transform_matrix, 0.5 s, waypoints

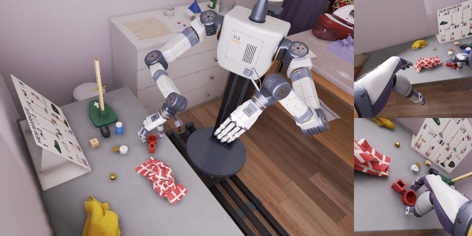R 626 -165 29, 0 0 -100, 76 -66 0, 55, tips 15 12 124, 24 82 125, 6 82 125, -10 40 66, -21 39 59. L 595 142 287, -6 -33 -94, -99 16 0, 96, tips 15 12 123, 21 -106 124, 4 -106 125, -13 -107 122, -28 -104 102. Base. Camera 1312 289 991, -64 -32 -70, -53 84 10
right matrix: 0.656 0.755 -0.002 0.626 0.755 -0.656 0.005 -0.165 0.002 -0.005 -1.000 0.029; gripper: 0.055; thumb: 0.015 0.012 0.124; index: 0.024 0.082 0.125; middle: 0.006 0.082 0.125; ring: -0.010 0.040 0.066; little: -0.021 0.039 0.059
left matrix: -0.150 -0.987 -0.056 0.595 -0.929 0.160 -0.334 0.142 0.338 0.002 -0.941 0.287; gripper: 0.096; thumb: 0.015 0.012 0.123; index: 0.021 -0.106 0.124; middle: 0.004 -0.106 0.125; ring: -0.013 -0.107 0.122; little: -0.028 -0.104 0.102
base: 0.000 0.000 0.000

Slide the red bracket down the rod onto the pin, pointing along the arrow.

right matrix: 0.649 0.761 0.003 0.627 0.761 -0.649 -0.002 -0.166 0.000 0.004 -1.000 0.022; gripper: 0.036; thumb: 0.015 0.021 0.124; index: 0.024 0.071 0.125; middle: 0.006 0.071 0.125; little: -0.021 0.039 0.060
left matrix: -0.150 -0.987 -0.056 0.595 -0.929 0.160 -0.334 0.142 0.339 0.002 -0.941 0.287
